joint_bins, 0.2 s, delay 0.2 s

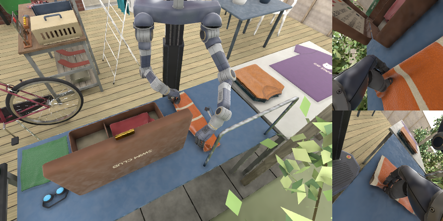R joints 5 6 -22 103 43 -103 -88, 323 -19 828, 11 9 -99, -41 91 4, 1, tips 15 40 123, 21 56 126, 3 56 125, -13 56 122, -30 58 110. L joints 21 58 -59 42 77 -57 -64, 658 121 827, 14 3 -99, -41 91 -3, 5, tips 15 -33 123, 21 -52 125, 5 -55 125, -13 -58 123, -30 -57 110. Torso joints 594. Base. Camera 1167 -135 1806, -61 5 -79, 5 100 2

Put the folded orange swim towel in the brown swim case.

128 128 128 128 128 128 127 117 128 131 128 128 127 128 128 127 128 128 131 128 128 128 128 129 127 128 130 127 129 128 117 128 127 128 128 126 128 128 129 129 128 125 128 128 127 128 128 128 128 128
